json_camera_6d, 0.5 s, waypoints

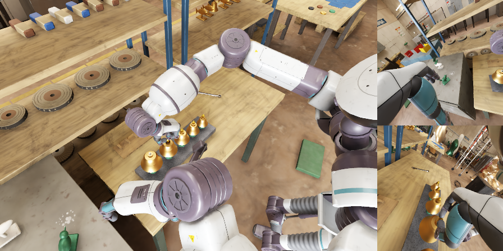R -90 67 1018, -4 63 78, 83 -41 38, 0, tips 24 42 133, 27 70 136, 8 54 79. L -105 207 545, -3 63 78, 99 9 -4, 119, tips 21 14 152, 30 -130 154, 6 -130 154. Base. Camera 992, 3 -64 -77
{"right": {"position": [-0.090, 0.067, 1.018], "rotation": [-0.557, -0.658, 0.507, 0.830, -0.413, 0.375], "gripper": 0.000, "thumb": [0.024, 0.042, 0.133], "index": [0.027, 0.070, 0.136], "middle": [0.008, 0.054, 0.079]}, "left": {"position": [-0.105, 0.207, 0.545], "rotation": [0.100, -0.771, 0.630, 0.995, 0.095, -0.042], "gripper": 0.119, "thumb": [0.021, 0.014, 0.152], "index": [0.030, -0.130, 0.154], "middle": [0.006, -0.130, 0.154]}, "base": [0.000, 0.000, 0.000]}

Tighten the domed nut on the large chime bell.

{"right": {"position": [-0.092, 0.069, 1.019], "rotation": [0.451, -0.685, 0.573, 0.892, 0.363, -0.268], "gripper": 0.000, "thumb": [0.025, 0.050, 0.129], "index": [0.029, 0.061, 0.131], "middle": [0.008, 0.055, 0.079]}, "left": {"position": [-0.105, 0.207, 0.545], "rotation": [0.100, -0.771, 0.629, 0.995, 0.095, -0.042], "gripper": 0.119, "thumb": [0.021, 0.014, 0.152], "index": [0.030, -0.130, 0.154], "middle": [0.006, -0.130, 0.154]}, "base": [0.000, 0.000, 0.000]}
